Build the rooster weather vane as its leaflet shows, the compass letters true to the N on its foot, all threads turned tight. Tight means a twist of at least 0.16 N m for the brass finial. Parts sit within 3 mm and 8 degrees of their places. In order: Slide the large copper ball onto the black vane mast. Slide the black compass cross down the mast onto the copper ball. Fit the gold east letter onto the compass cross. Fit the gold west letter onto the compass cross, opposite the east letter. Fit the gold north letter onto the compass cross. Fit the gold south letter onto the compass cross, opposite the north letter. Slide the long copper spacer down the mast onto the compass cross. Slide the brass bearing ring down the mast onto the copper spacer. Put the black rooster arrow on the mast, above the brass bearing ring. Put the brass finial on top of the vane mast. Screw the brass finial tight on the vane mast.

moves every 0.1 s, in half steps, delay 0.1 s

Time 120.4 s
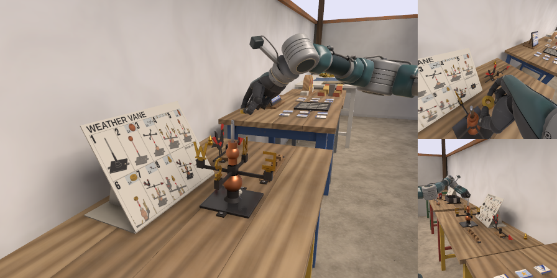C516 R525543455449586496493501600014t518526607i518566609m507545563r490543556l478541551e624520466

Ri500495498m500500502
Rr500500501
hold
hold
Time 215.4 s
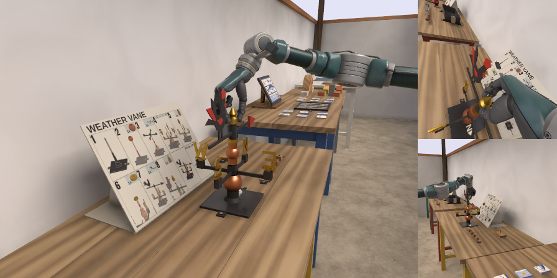C516 R517545451505598479404499474021t514528625i525565626m506565627r490540566l479539560e615515489

R507502498499590502500t503515495i498491497m500491496l501500497
R507500498499592502500m500492497r500500497l501500497
R505498497499592502500i498490497m500492497r500500497l501501497
R505498495499592502500t500513496e471468440
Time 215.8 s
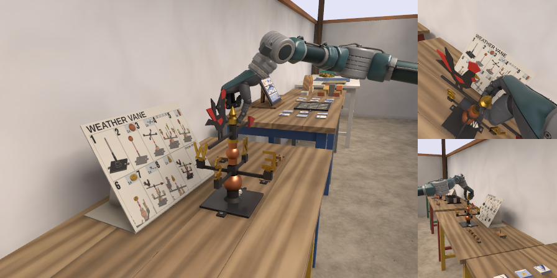C516 R517546451492598479407500537020t516530623i524565625m506564625r491540563l479539557e617509491

R504496495499592502500r500500497l500500498
R504494495499592502500t500514496i499491498r500500497l500500498
R504494495499582502500
R504494495500568500500
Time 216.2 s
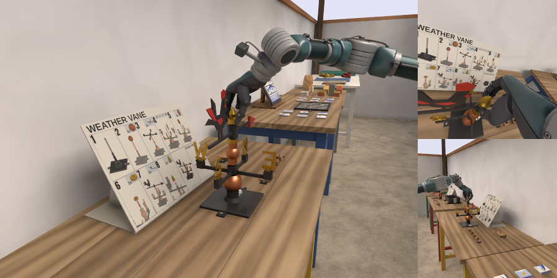C516 R517546450481598488451501587020t515529624i524564625m507564625r491540559l479539554e611504477

R505494497500542500500t502515496m499493498r499501498l500501498
R505494497
hold
hold
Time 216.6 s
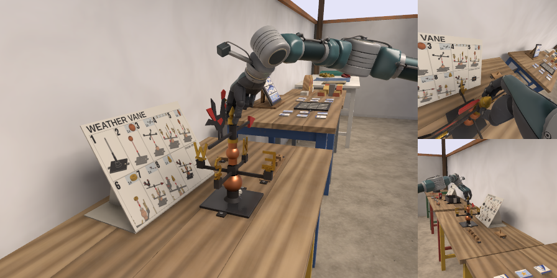C516 R517546450479598495483501598020t514529624i524564626m506564625r490541557l479540552e606505465

R504496499500498500500t501509498i499496499m500496499r500501500
R502496499500492500500t500501500i500499500m500499500r500500501
R502496501500464500500t500499500i500501500m500501500r500500501e513492541
R501498502500432500500t500499500i500502500m500502500
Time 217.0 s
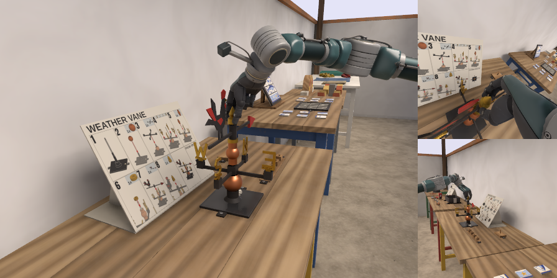C516 R517546450479598495480501598021t515528624i524564626m506564626r490541557l479541551e607505466

R503502505501408498500t500498500i500502500m500502500
R501504502501396498500t499498500i500503500m500503500e540520594
R498504499501394498500t500493500i500507500m500507500r500500502l500499502
R499502498501396498500t500494500r500499504l500499505
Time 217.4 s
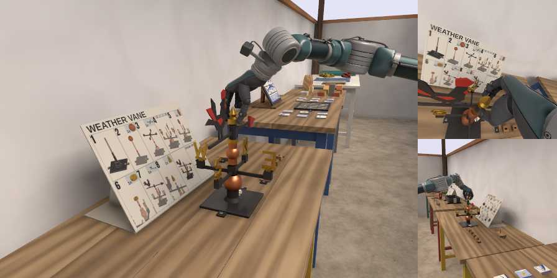C516 R517546451486598484427501568026t515526624i525567626m506566626r490541558l479541551e614506485

R497500497501402498500t500496500i499504500
R497500497500410500500t500499500
R499500498500414500500r500500502l500500502
R499498498500414500500r500500502
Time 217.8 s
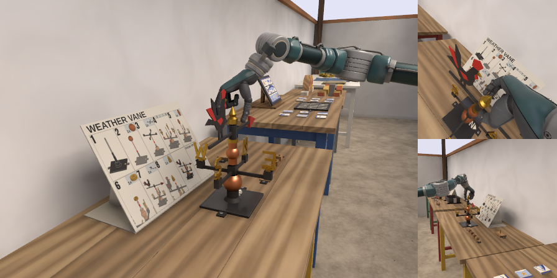C516 R517545451500598479400500503037t515520624i524573626m506573626r490540561l478540556e617513492

R499498496500422500500r500500502l500500502
R501500496500454500500r500500502
R503500497500484500500r500500502l501500502
Rr500500502
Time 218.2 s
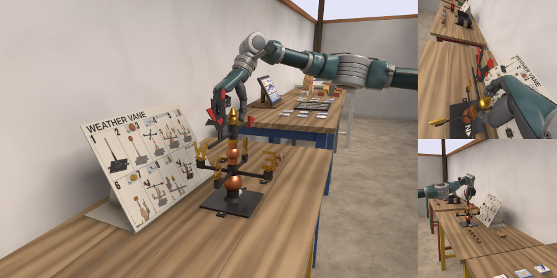C516 R516546451510598480411499454037t515520624i524573626m506573626r490540564l478539558e611517484

hold
hold
Ri500498499m501499499
R501500496501504502500t500506500i500492499m501493499
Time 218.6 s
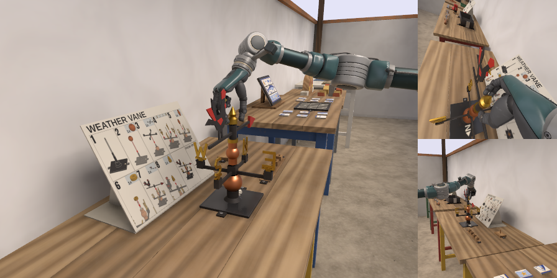C516 R517546452510598480412499453037t515520624i524573626m506573626r490540566l479539559e611517483

R501500496501512502500t500511500i500487500m500488500e507494512
R503500497500532500500t500511500m500489500
R505500497500554500500t500509500i500501500m500495500
R507502498500570500500t501503499i499498499m500499499
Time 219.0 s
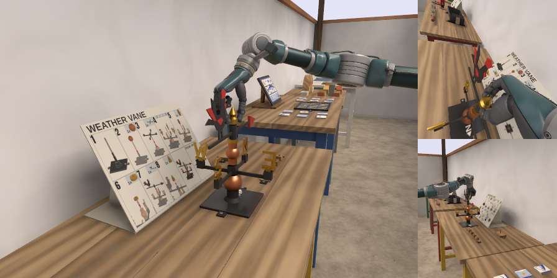C516 R516546451506598479405499468021t514527625i524564626m506564626r490540566l479539559e613516487

R507502498499580502500t503509497i499495497m500496497r500501498l500500498
R505502495499586502500t503513495i498489497m499492496r500500497
R505500495499590502500t503514496l501500497e495460480
R505498495499592502500t502515496i498489497m499491497r500500497
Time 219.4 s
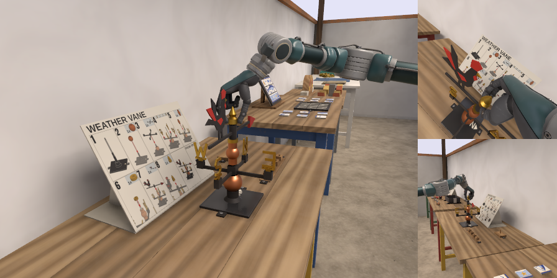C516 R517546451494598479404500527020t515529624i524565625m506564625r490540564l479539558e617511492

R505498495499594502500r500500497l501501498
R504496495498594501500l500500498e467478426
R504496495499592502500m500493497r500500497l500500498
R504494493499582502500
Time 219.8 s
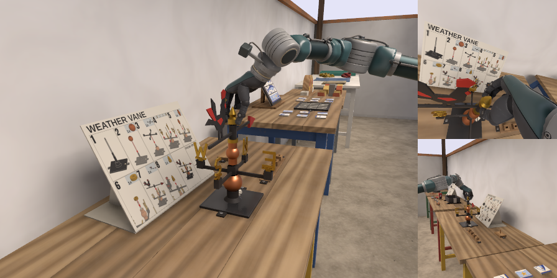C516 R517546450483598487443501582020t514528624i524564625m506563625r490540561l479540555e613504481

R502494492499570502500t503516495r500501497l500501498
R504494495499544502500
hold
R503494497500502500500r499501499l500501498
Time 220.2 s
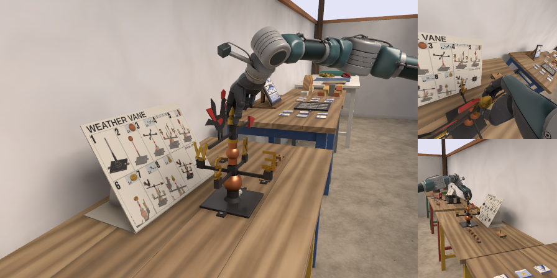C516 R517547450479598495482501598020t514529624i524564625m506563625r490541558l479541553e607504465

hold
hold
Rt503513497i499492498m500494498r500501499
R502494499500492500500t501506499i500497499m500497499
R502496501500464500500t500499500i500501500m500501500r500499500e513492541
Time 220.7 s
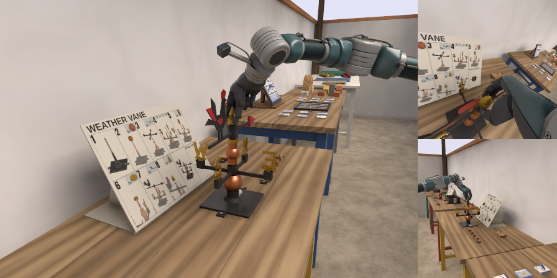C516 R517547450479598495482501598020t514529624i524564626m506563625r490541557l478542551e607504465

R501498502500432500500t500499500r500499501l500500501
R501500502501408498500t500498500i500502500m500502500
R499504502501396498500t500498500i500502500m500502500e537516591
R498504499501396498500t500496500i500505500m500505500
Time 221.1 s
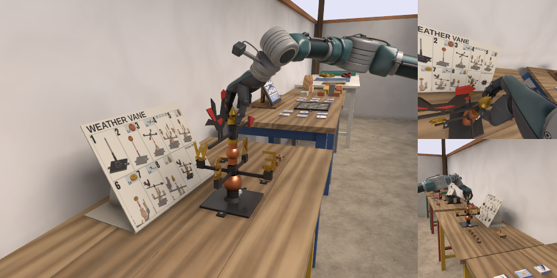C516 R517546451483598487441501581024t514526624i524566626m506565625r490541557l478542552e612504479

R498502499501402498500t500494500i500507500m500507500r500500503l500500501
R499502498501408498500t501496500r500499504l501497503
R499500498500412500500l501499503
R499500498500414500500r500501504
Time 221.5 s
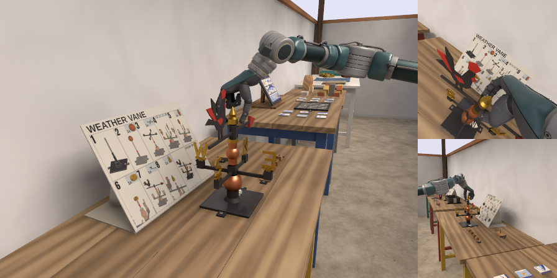C516 R517546451496598479402500521035t514521624i524572626m506572625r490540560l478541553e617510492

R498500499501414498500m501501500r500501504l500500502
R499498498501420498500
R502498494500450500500l500500502
Rr500500502l500500502
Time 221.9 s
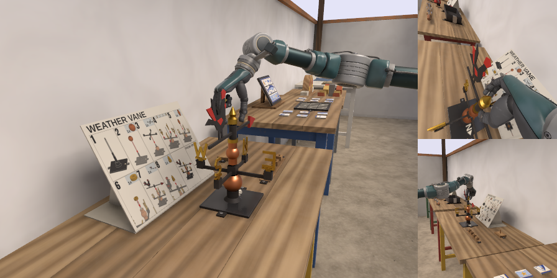C516 R516546452508598480408500460037t515521624i524573626m506573625r490541564l478540556e612516485

hold
R504500501502500501500r500499501l500500502
hold
R501500496l501500501
